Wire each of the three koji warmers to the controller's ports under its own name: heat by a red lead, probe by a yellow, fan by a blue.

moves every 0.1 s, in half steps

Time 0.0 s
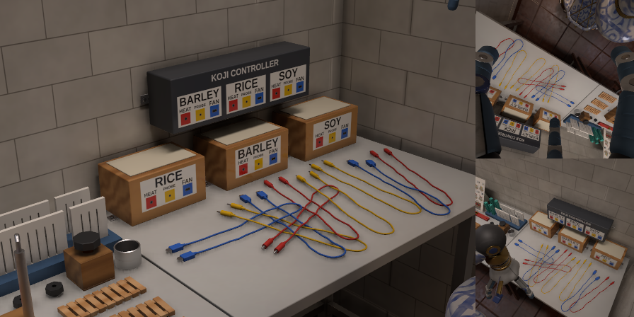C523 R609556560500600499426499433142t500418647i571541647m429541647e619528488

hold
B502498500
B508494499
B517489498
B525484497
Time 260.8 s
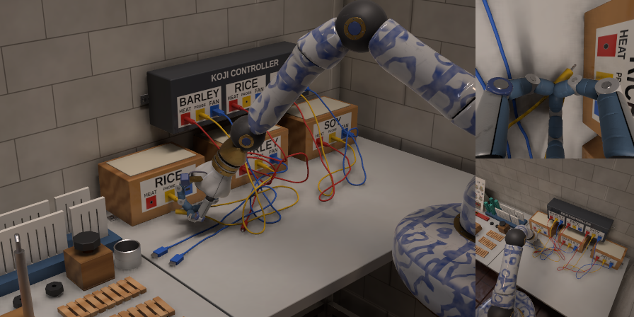C523 R465678603447583519489472595001t500491632i506503630m492506633e550566573

R521496462501486498500t500507495i494497496
R536494438499480497500
R546494422499474497500
R553494415500470496500t500508495i493496496m510493492
R558494414499468494500t500509494i492496494m511492490
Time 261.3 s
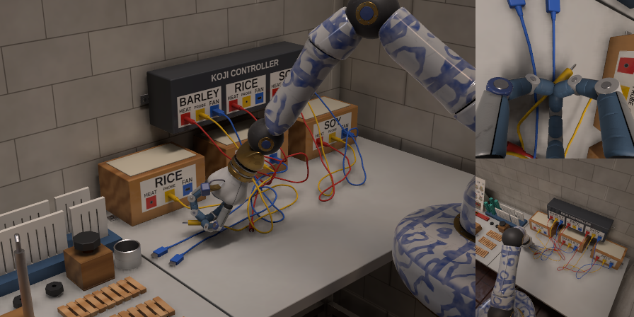C523 R473677589446584510473471592001t500491632i506503630m492506633e555558570

R566496421499468494500t500510493i491495493m513491489
R572500429499468494500t500511492i490494492m514490488
R578502435499468494500
R583504441499468494500e536476510
R588504446500468496500e535478508
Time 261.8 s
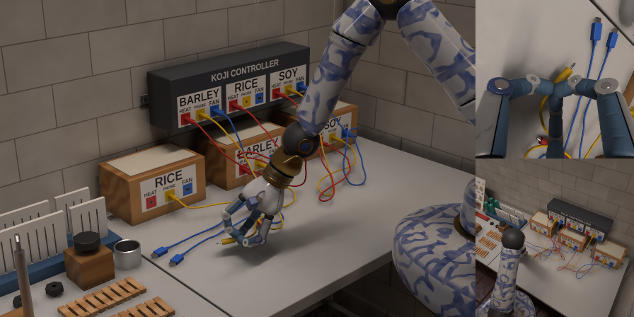C523 R494676568449586494445473579000t500491633i505503630m493506633e564551570

R589502451500470496500e536478510
R590492476500478496500e549476516
R588480505e563472523
R576470540498504499500e578472530
R565464566497514501500e590476532
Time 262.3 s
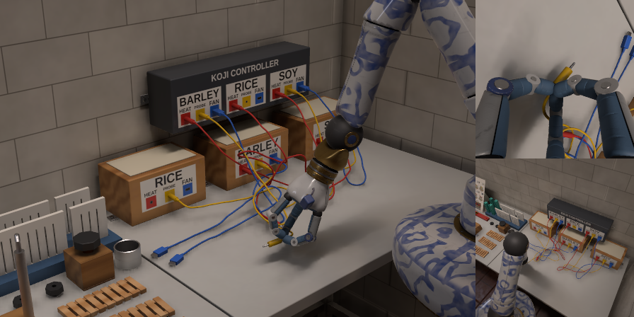C523 R515674563452587487433474570000t500491633i506503630m493506633e578543573

R556462577499520502500e597482534
R554462580499522502500e604486534
R552462579499522502500t500509494i492495494m512491490
R552462579499522502500t500511492i490494492m514490488
R550460583500524504500t500510493i491495493m512491489e653532557
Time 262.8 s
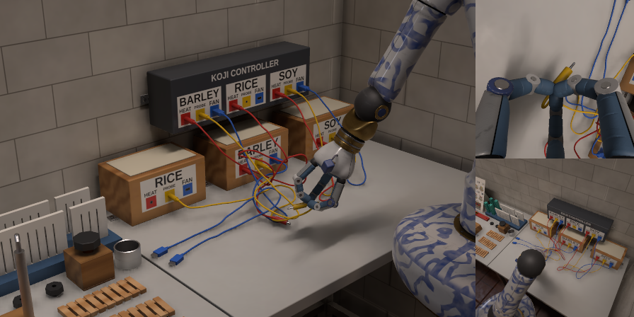C523 R530663585450586496449474582000t500491633i506503630m493506633e607541584

R546454589501526506500m513490488e645536536
R532452586500530504500t500511492i490494492e599522507
R515450587499536506500e557504488
R497448585500538507500
R482448586501542506500
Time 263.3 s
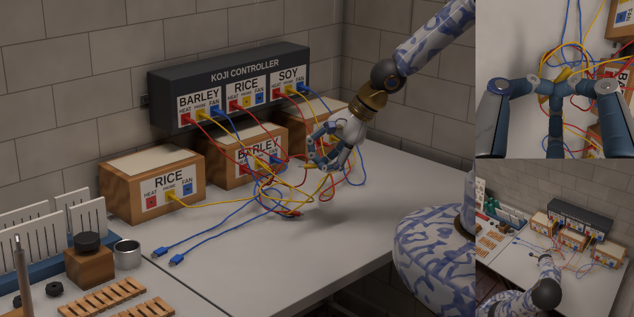C523 R537652606446584509472472592000t500491633i505503630m493506633e630545586

R475446583501544506500
R473446582503544507500
R474446580503542507500
R473448582504542505500
R469452584504542505500t500510493i491495493m513491489e438486483
